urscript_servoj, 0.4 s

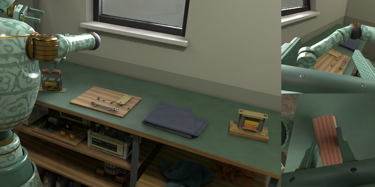R joints 92 20 -101 82 -93 70 -70, 500 -6 133, -11 41 -91, 97 26 0, 40. L joints 113 50 -87 136 61 -27 -127, 400 -11 471, 38 -91 -18, -92 -35 -15, 110. Torso joints 341. Base. Camera -1065 -927 815, 89 20 -42, 25 -97 7
servoj([1.6039, 0.3555, -1.7615, 1.4234, -1.6212, 1.2220, -1.2197]) # right
rq_move(163) # right
servoj([1.9730, 0.8767, -1.5202, 2.3701, 1.0631, -0.4656, -2.2083]) # left
rq_move(0) # left
set_torso([0.341])
set_base([0.000, 0.000, 0.0000])

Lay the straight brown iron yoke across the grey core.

servoj([1.5961, 0.3606, -1.7605, 1.4191, -1.6148, 1.2232, -1.2315]) # right
rq_move(254) # right
servoj([1.9722, 0.8774, -1.5192, 2.3717, 1.0619, -0.4666, -2.2067]) # left
set_base([0.000, 0.000, 0.0001])
